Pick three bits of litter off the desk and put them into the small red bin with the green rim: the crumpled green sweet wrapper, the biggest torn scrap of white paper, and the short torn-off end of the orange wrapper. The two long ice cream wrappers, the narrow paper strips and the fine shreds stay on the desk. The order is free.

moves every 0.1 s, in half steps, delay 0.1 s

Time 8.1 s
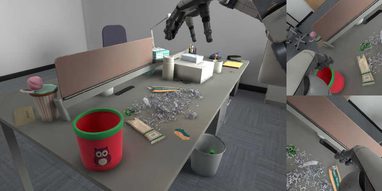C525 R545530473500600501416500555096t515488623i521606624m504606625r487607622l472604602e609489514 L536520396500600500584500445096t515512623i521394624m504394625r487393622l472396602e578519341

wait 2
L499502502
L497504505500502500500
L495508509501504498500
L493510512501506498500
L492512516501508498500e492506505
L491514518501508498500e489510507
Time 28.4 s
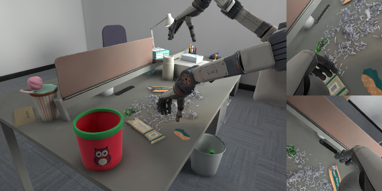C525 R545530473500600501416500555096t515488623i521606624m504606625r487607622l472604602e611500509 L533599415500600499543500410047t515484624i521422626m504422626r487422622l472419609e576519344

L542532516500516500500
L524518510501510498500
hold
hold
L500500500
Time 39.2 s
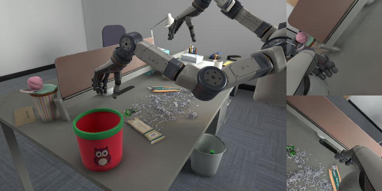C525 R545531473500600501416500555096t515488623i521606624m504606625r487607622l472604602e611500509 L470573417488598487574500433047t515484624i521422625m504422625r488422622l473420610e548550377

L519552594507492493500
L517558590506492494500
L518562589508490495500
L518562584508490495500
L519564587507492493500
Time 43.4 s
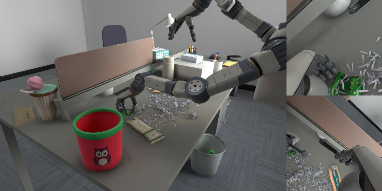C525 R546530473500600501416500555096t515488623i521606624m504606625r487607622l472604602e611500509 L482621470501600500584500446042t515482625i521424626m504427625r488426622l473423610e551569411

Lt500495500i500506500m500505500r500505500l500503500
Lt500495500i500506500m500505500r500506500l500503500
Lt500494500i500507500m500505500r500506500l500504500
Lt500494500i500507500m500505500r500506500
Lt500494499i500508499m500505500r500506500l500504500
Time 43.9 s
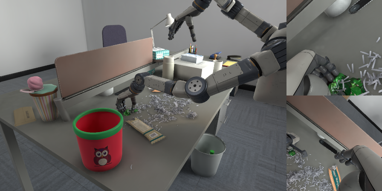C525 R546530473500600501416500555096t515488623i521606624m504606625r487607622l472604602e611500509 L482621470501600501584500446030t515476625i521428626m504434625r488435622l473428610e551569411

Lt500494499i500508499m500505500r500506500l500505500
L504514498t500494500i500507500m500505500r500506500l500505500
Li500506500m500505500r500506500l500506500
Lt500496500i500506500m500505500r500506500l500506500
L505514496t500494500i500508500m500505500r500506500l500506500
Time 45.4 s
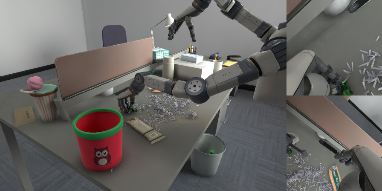C525 R545531473500600501416500555096t515488623i521606624m504606625r487607622l472604602e611500509 L482620469502600499584498446000t515461626i522449626m504452626r487453621l472451609e551569410

L500442488i497515494
L500440488
L503462492i493512495
hold
L500498500i494513494
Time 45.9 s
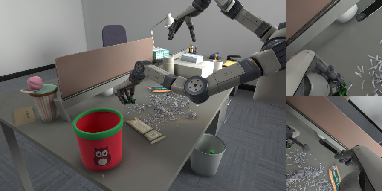C525 R545530473500600501416500555096t515488623i521606624m504606625r487607622l472604602e611500509 L482606466501600499584499446000t514458625i526451625m504453626r487453621l473451609e549566405

Li497515494
hold
hold
hold
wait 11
L495480478500496500500
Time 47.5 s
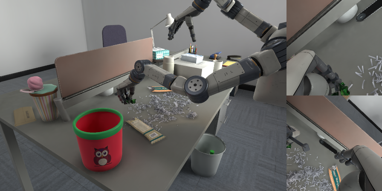C525 R545530473500600501416500555096t515488623i521606624m504606625r487607622l472604602e611500509 L482606466502600499584498446000t511457624i520448626m504451627r487453621l473451609e549566405

L489458453500492500500
L486444435500490500500
L484438427500488500500
L482434423500488500500
L481430420500488500500
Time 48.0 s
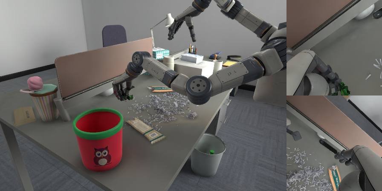C525 R545530473500600501416500555096t515488623i521606624m504606625r487607622l472604602e611500509 L478591449501600500589499454000t511457624i520448626m504451627r487453621l473451609e547562394

L482426416500488500500
L483430417500488500500
L482436416500486500500
L480442407497486501500
L479456405498488499500
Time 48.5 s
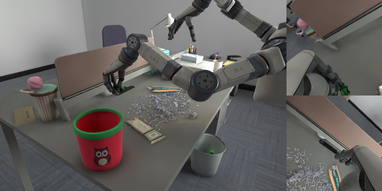C525 R545530473500600501416500555096t515488623i521606624m504606625r487607622l472604602e611500509 L473574428501600500593499464000t511457624i520448626m504450627r487453621l473451609e546555385

L478466399500488500500
L476482394500486500500
L476498394499486502500
L478524402499488502500
L480548410499488502500
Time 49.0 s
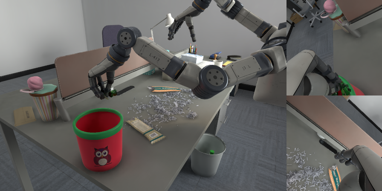C525 R545530473500600501416500555096t515488623i521606624m504606625r487607622l472604602e611500509 L467569400501600500597499476000t511457624i520448626m504450627r487453621l473451609e548548376

L487574438499488502500
L492590467500490500500e517526480
L497586486
L499576494
L500560500499500502500
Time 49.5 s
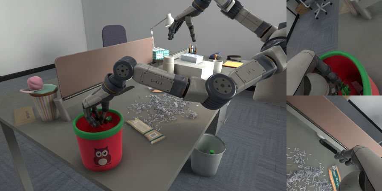C525 R545530473500600501416500555096t515488623i521606624m504606625r487607622l472604602e611500509 L464590387501600500599499483000t511457624i520448626m504450627r487453621l473451609e552553370

L501544503
L499522502
L500508500
hold
hold
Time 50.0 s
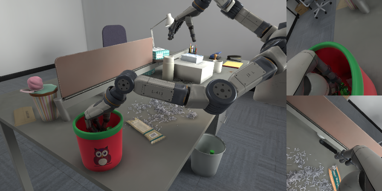C525 R545530473500600501416500555096t515488623i521606624m504606625r487607622l472604602e611500509 L464598388501600500599499483000t511457624i520448626m504450627r487453621l473451609e553557370

hold
hold
hold
hold
hold
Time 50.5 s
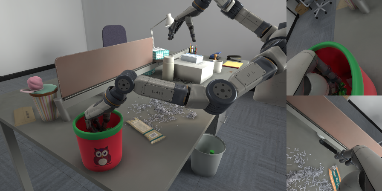C525 R545530473500600501416500555096t515488623i521606624m504606625r487607622l472604602e611500509 L464598388500600500599500483000t511457624i520448626m504450627r487453621l473451609e553557370

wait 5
Lt506476490
L500498500t505486494i500508497m500501497r499493501l498494501
Lt504509499i502487501m500485499r499481502l497484502
Lt504526500i501475500m500473498r499472501l499472501
Lt504529501i500473500r500475500
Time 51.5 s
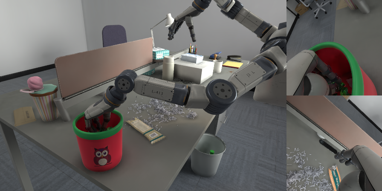C525 R545530473500600501416500555096t515488623i521606624m504606625r487607622l472604602e611500509 L464597388500600500599499483000t512458624i521447626m504446626r487446622l471445610e553557370

Li500482498m500484499r501486498l502486499
Lt500508500i500494499r501493499l502492498
Lm500497500
hold
hold
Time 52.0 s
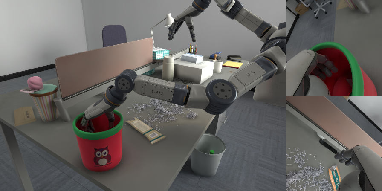C525 R545530473500600501416500555096t515488623i521606624m504606625r487607622l472604602e611500509 L464597388500600500599500483050t515486625i521421626m504421625r487420622l472419609e553557370

hold
hold
L500498500
hold
L500496500
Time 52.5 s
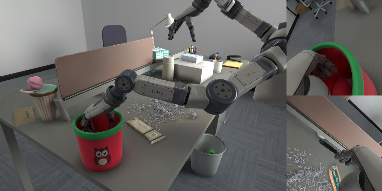C525 R545530473500600501416500555096t515488623i521606624m504606625r487607622l472604602e611500509 L464597388501600500599499483050t515486625i521421626m504421625r487420622l473418609e553557370

hold
L500494500
L500476500
L500454500
L500430500
